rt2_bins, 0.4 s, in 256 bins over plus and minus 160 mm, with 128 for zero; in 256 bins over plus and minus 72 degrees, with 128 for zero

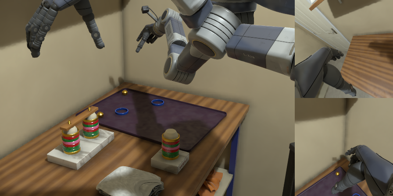R 140 -876 293, 53 -29 -79, -30 -94 15, 71, tips 15 -12 123, 15 105 124, 6 43 74, -10 40 66, -21 39 60. L 513 -39 539, 0 0 -100, -100 0 0, 96, tips 15 12 123, 21 -106 124, 4 -106 125, -13 -107 122, -28 -104 102. Base. Camera 571 643 721, -27 -88 -40, -95 30 -1

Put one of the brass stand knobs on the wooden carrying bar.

0 156 113 147 128 122 126 67 128 128 128 128 128 128 128 128 128 128 128 128 128 128 128 128 128 128 128 128 128 0 128 128 128 128 128 128 128 128 128 128 128 128 128 128 128 128 128 128
